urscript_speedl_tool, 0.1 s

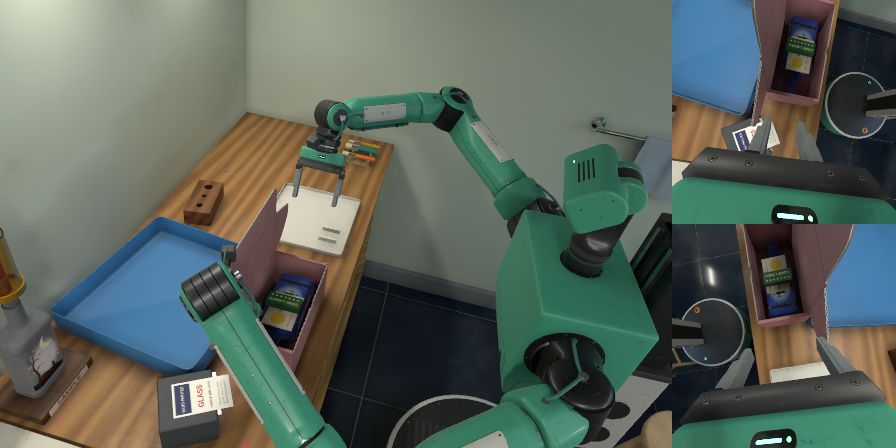R 30 739 1040, -11 91 -40, -97 -1 24, 93. L -101 746 612, 10 89 44, 98 -1 -21, 36. Base. Camera 995, 7 62 78, 99 -11 0

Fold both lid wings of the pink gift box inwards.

speedl(in_tool([-0.022, 0.177, 0.004, -0.08, -0.16, -0.02]), a=5) # right
rq_move(40) # right
speedl(in_tool([-0.007, -0.123, -0.026, -0.06, -0.32, 0.06]), a=5) # left
rq_move(172) # left
set_base([0.000, 0.000, 0.00])
